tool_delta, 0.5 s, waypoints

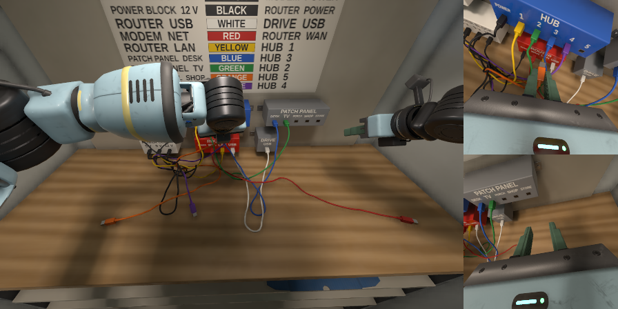R 350 252 398, -8 64 77, 100 1 9, 34. L -37 271 417, -12 73 68, 98 -2 20, 14. Base. Head 0 40. Camera 475, 0 64 76, 100 0 0

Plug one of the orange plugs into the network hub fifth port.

R501501500 L498514501496501505486 B500500500
